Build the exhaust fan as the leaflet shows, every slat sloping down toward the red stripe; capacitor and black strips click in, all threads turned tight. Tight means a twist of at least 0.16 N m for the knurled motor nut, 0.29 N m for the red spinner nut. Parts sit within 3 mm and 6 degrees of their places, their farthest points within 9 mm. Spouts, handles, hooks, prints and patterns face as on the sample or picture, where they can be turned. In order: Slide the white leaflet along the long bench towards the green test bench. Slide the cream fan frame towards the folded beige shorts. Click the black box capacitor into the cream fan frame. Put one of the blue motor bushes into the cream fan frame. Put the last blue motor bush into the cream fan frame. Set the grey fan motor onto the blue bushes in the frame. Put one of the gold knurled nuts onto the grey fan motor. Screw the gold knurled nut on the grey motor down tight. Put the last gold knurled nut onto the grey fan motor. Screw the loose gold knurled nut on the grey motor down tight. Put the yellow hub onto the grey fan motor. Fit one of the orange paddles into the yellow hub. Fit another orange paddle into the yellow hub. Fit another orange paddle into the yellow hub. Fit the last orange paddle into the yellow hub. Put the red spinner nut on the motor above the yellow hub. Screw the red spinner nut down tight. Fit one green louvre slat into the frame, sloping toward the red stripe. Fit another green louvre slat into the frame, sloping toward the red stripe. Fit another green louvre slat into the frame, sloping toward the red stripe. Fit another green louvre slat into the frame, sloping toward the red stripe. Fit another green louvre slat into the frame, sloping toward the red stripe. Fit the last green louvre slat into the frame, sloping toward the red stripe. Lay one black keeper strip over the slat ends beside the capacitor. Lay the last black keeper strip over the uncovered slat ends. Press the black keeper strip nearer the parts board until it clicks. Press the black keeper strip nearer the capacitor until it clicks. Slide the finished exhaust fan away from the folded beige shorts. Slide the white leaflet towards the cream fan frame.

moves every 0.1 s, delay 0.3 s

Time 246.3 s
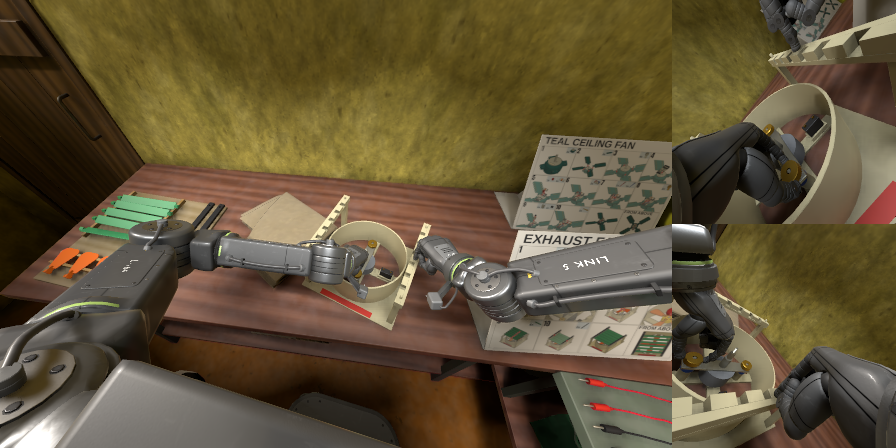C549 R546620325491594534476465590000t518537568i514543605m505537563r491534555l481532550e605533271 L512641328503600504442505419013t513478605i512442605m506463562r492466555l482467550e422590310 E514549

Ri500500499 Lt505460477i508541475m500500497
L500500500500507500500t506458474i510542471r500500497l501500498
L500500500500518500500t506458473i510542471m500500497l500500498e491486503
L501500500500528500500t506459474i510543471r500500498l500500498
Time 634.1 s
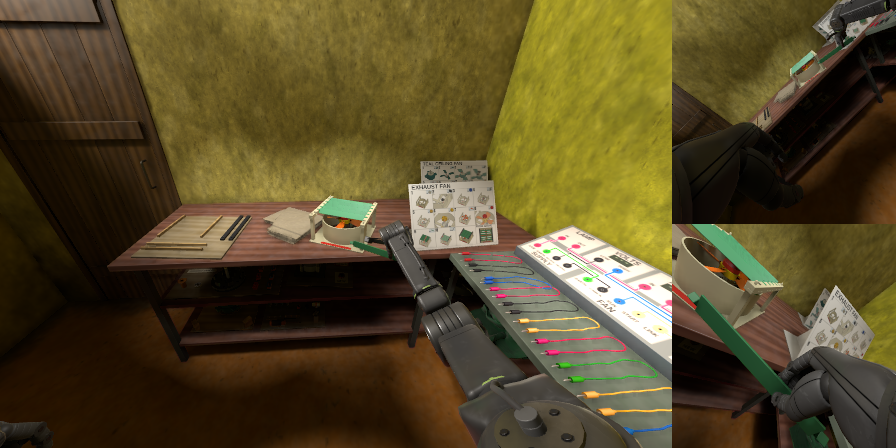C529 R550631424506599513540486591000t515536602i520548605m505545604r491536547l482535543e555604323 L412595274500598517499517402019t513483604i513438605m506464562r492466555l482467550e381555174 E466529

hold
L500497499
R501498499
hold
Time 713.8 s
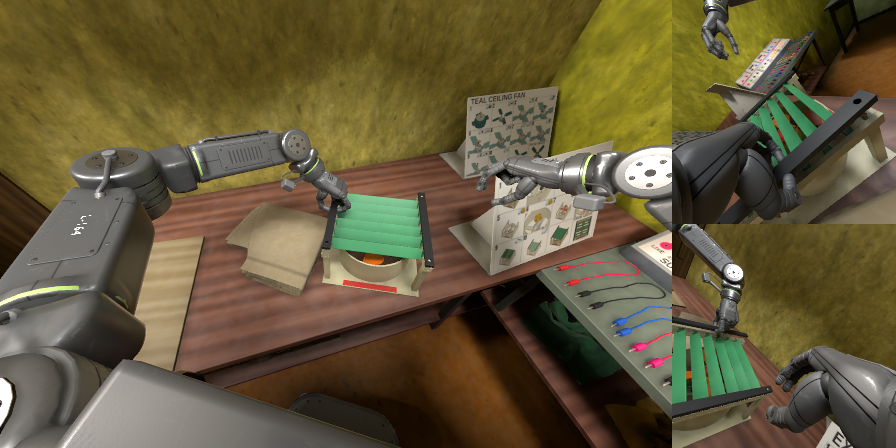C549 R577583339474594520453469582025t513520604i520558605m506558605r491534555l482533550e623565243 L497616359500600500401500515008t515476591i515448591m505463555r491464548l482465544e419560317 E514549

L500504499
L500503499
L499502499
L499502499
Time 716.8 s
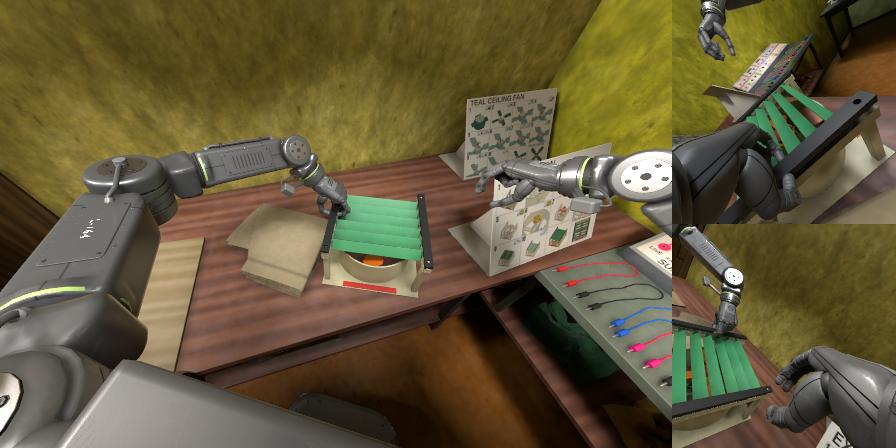C549 R577584339474594520453469582025t513520604i520558605m506558605r491534555l482533550e623565242 L497620359501600498402502519007t515476590i515448591m505463555r491464548l482465544e421563318 E514549

L499502499
hold
hold
hold
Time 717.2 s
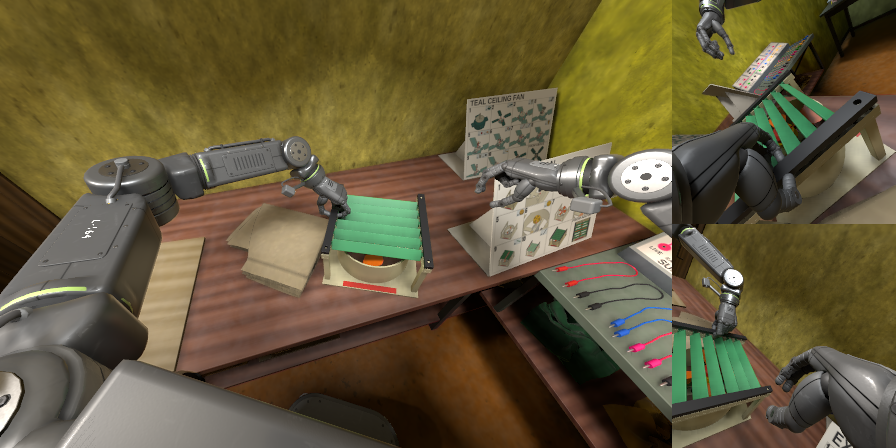C549 R577584339474594520453469582025t513520604i520558605m506558605r491534555l482533550e623565242 L498621359501600498402502519007t515476590i515448591m505463555r491464548l482465544e421564318 E514549

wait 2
L500500499
Li500503499
Lt500499500i500501500
L499500499t500501500i500499500
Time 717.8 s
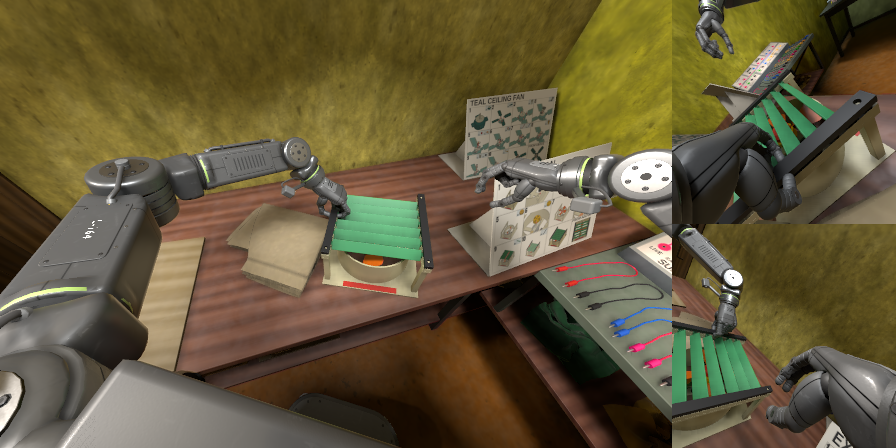C549 R577584339474594520453469582025t513520604i520558605m506558605r491534555l482533550e623565242 L497622359501600498402502519007t515476590i515448591m505463555r491464548l482465544e421564318 E514549

Lt500502500i500499500
Lt500502500i500498500
Lt500503500i500498500
Lt499505500i499494500m500500501r500500501l500500501
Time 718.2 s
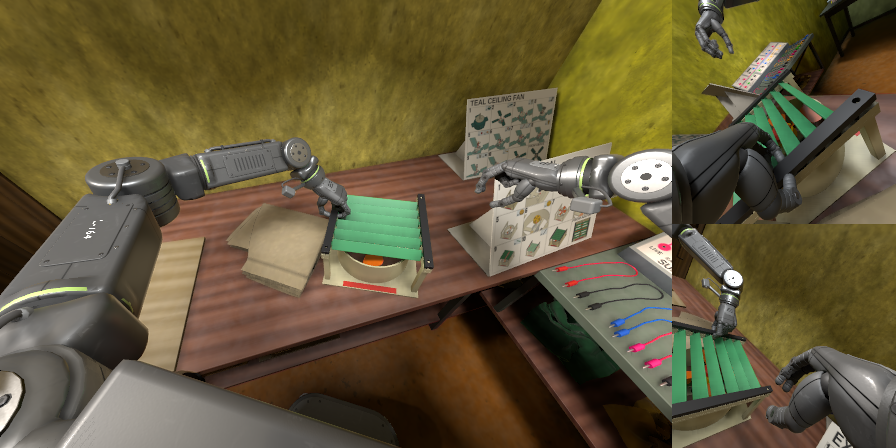C549 R577584339474594520453469582025t513520604i520558605m506558605r491534555l482533550e623565242 L498622359502600498402502519008t515476591i515447592m505463555r491464548l482465544e421564318 E514549

Lt499505500i499493500m500501504r500502503l500502502
Lm500500505l500501502
Lm500500505r500500502l501502503
Lm500500504r500500502
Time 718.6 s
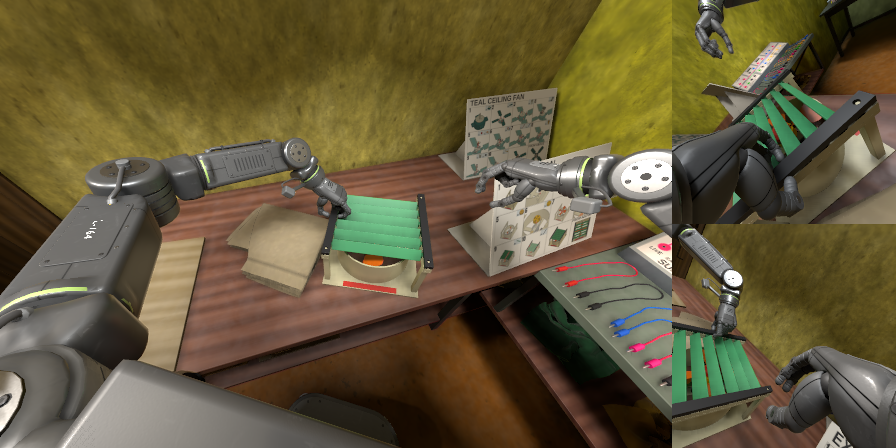C549 R577584339474594520453469582025t513520604i520558605m506558605r491534555l482533550e623565242 L497622359501600498402502519014t515480591i515444592m505463555r491464548l482465544e421564318 E514549

Lt499500500i500499500l501501502
Lr500500502
Ll500500502
L500496499r500500502
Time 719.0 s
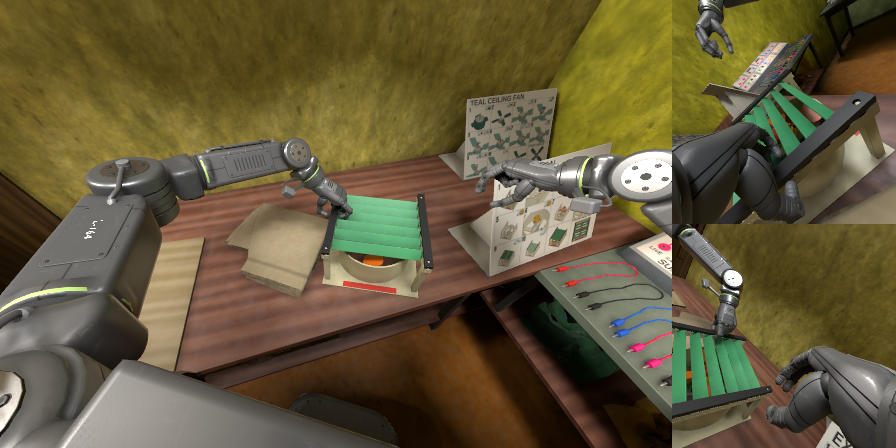C549 R577584339474594520453469582025t513520604i520558605m506558605r491534555l482533550e623565242 L497622359501600498402502519020t514483591i514439592m505463560r491466551l482467547e421564318 E514549

L500489499
L500481499r500500502
L499472499
L498470499500496497500
L497473499499489494500e484488494
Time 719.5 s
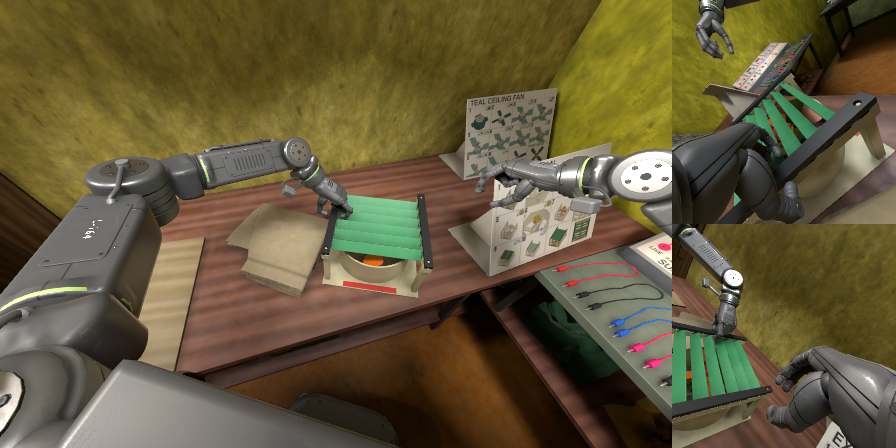C549 R577584339474594520453469582025t513520604i520558605m506558605r491534555l482533550e623565242 L498621359501600498402502519020t513483591i514438592m505464562r491466554l482468549e421564318 E514549

L497481498500482490500
L496489498500476487500
L495494498501473485500
L495496498502471484500
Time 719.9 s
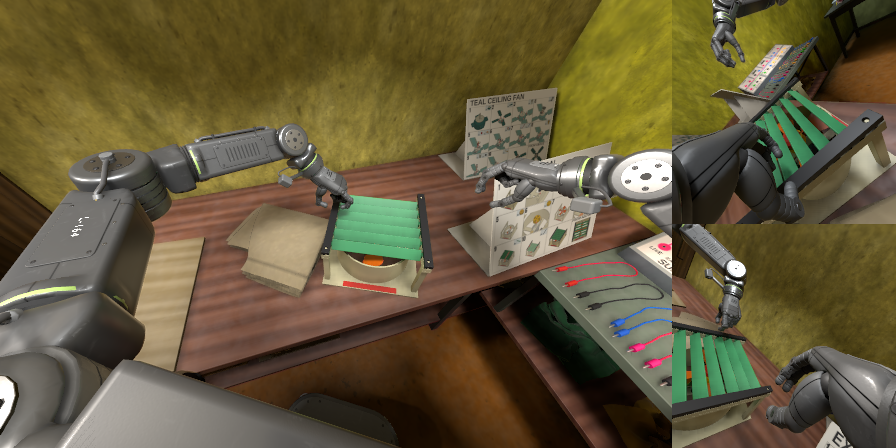C549 R577584339474594520453469582025t513520604i520558605m506558605r491534555l482533550e623565242 L497612359504600499401504515020t513483591i514438592m505464562r491466555l482468550e418560317 E514549

L495497497503473485500
L497498497503478488500
L498498497503485491500
hold
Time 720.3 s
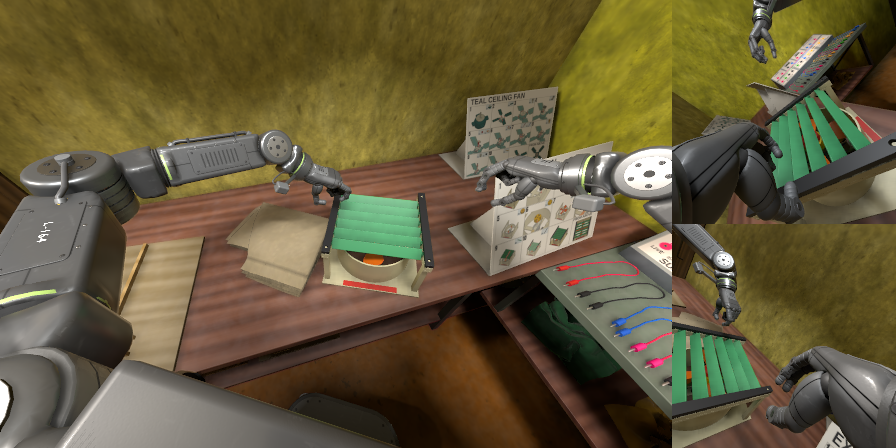C549 R577583339474594520453469582025t513520604i520558605m506558605r491534555l482533550e623565243 L497609359518598503403519486020t513483591i514438592m505464562r491466555l482468550e408559312 E514549

L500499498501496497500
hold
hold
hold
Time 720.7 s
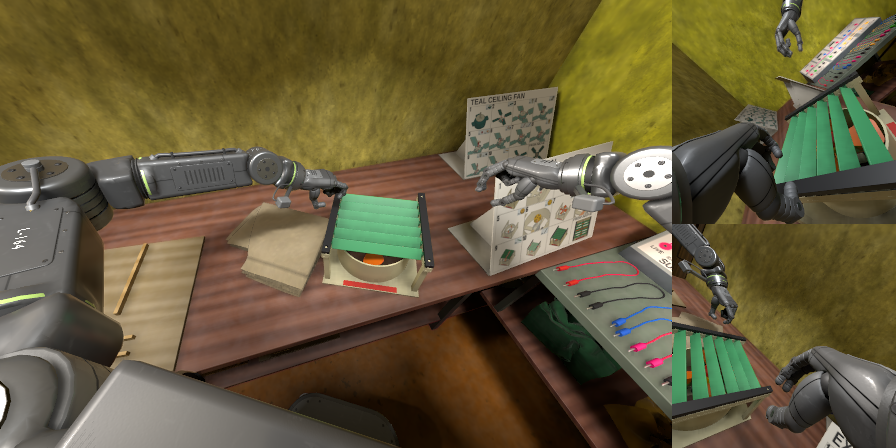C549 R577583339474594520453469582025t513520604i520558605m506558605r491534555l482533550e623565243 L496608359528595511410530468020t513483591i514438592m505464562r491466555l482468550e402558308 E514549

hold
Lt511494502i500494502m500500505r500501501
Lt531479501i500476507m499492526r500500514l501500505
Lt541462491i504455499m497456543r497478540l497493526
Lt531451478i506453488m498419524r494434538l489464537
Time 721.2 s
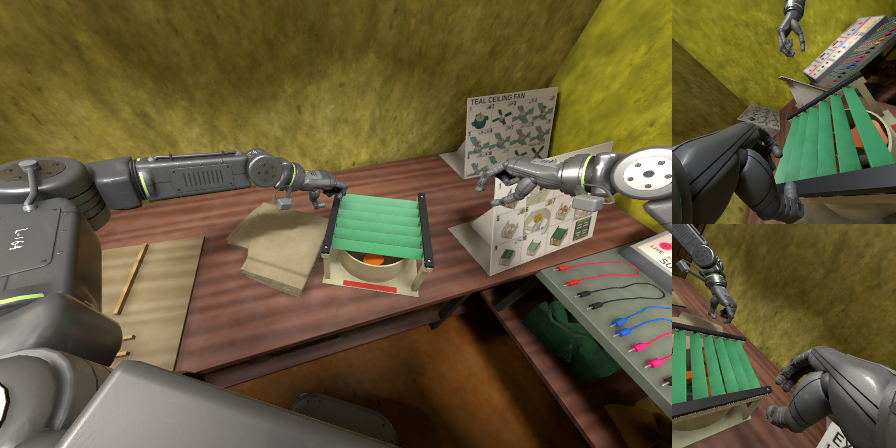C549 R577583339474594520453469582025t513520604i520558605m506558605r491534555l482533550e623565243 L496608359529595511411531467020t513483591i514438592m505464562r491466555l482468550e402558308 E514549

Lt506450471i507472487m500422497r494418512l483435518
Lt494466476i505491493r497437486l487441497
Lt488482488i503495495m501486490r500480490l495473491
Lt492496499i499505505m500499500r501497497l499493494
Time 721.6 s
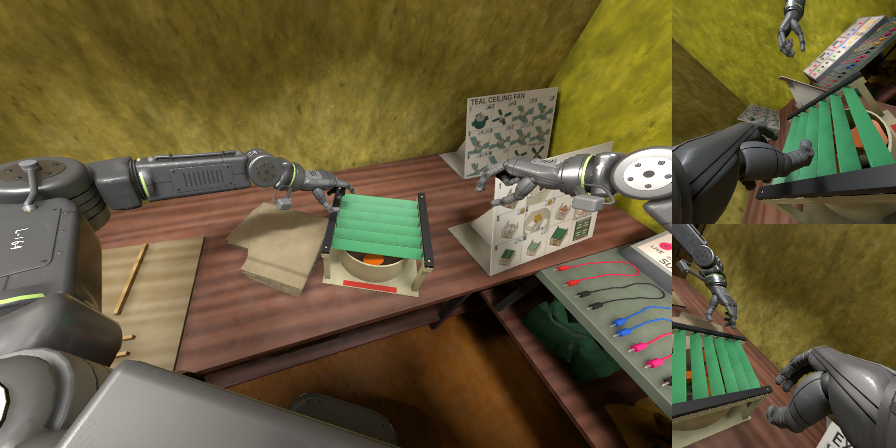C549 R577583339474594520453469582025t513520604i520558605m506558605r491534555l482533550e623565243 L496608359529595511411531467029t557448585i517393593m503421607r488443598l479459578e402558308 E514549

Lt495510508i493530520m499535515r501521511l500504503
Lt491523512i492558523m500574502r503556509l506532509
Lt483534508i496563513m501578471r505576480l513559493
Lt474536498i500546501m502547461r505556460l513554471
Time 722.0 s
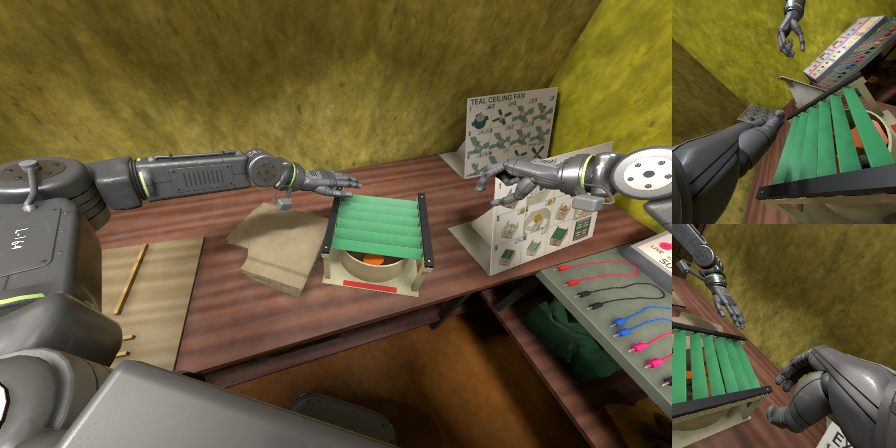C549 R577583339474594520453469582025t513520604i520558605m506558605r491534555l482533550e623565243 L496608359529595511411531467023t551415562i522382584m504376590r486385588l466404578e402558308 E514549

Lt480526496i501523497r503523461l516525467
Lt488515495
Lt496503497i500505499m500501495r500500493l501501493
L500500499t498501498i500503499m500500496l501500496
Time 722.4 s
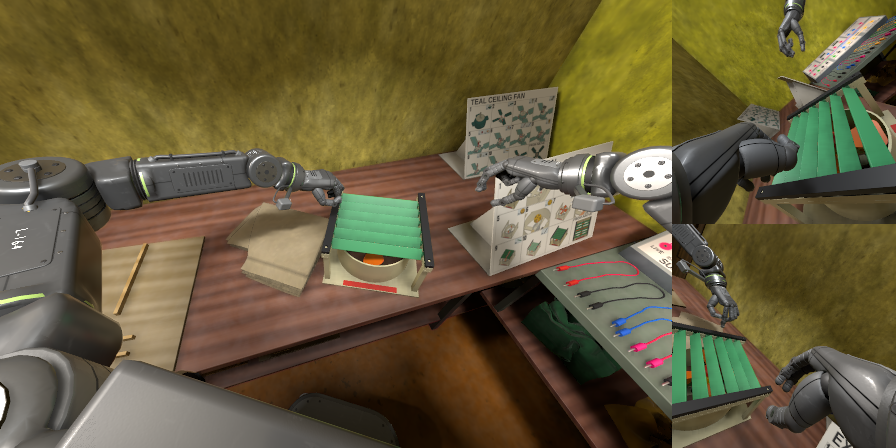C549 R577583339474594520453469582025t513520604i520558605m506558605r491534555l482533550e623565243 L496608359529595511411531467000t531447573i514450607m504461574r491463575l476463572e402558308 E514549

L500506499t499501499l500500497
L500513499i500501500
L499518499t499501499e505506503
L499519499
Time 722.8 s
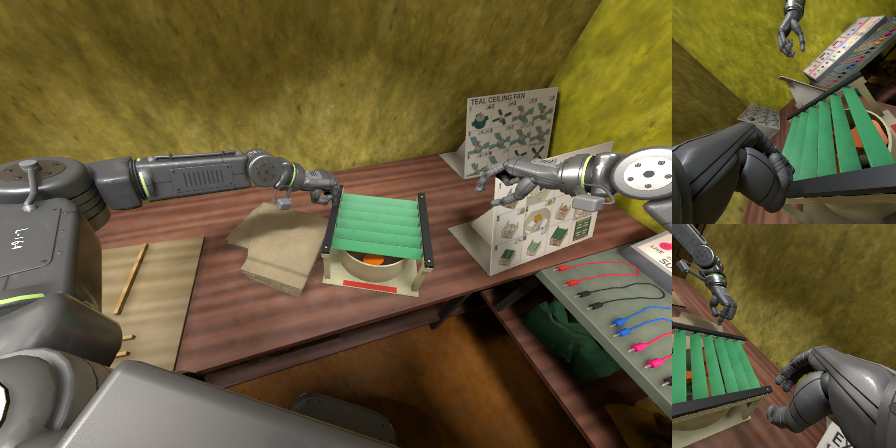C549 R577583339474594520453469582025t513520604i520558605m506558605r491534555l482533550e623565243 L496608359529595511411531467000t519461569i514459605m505464564r492466556l482468552e402558308 E514549

L499516499
L500512499
L500508498
hold
